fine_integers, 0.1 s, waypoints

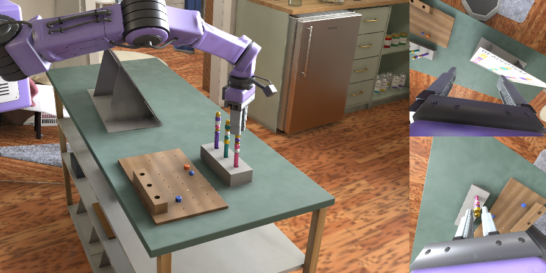R 615 -412 165, 0 0 -100, -92 -40 0, 22. L 562 43 403, 0 0 -100, 0 100 0, 94. Base. Camera -214 -1241 721, 58 68 -45, 77 -64 4
61512,-41213,16477,26282,-17145,-33,2193,56210,4324,40256,72,31378,55,9400,0,0,0

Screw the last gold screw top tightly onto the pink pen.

61647,-41258,16482,29648,-10408,-41,2121,56198,4305,40189,93,31395,57,9400,-5,60,1
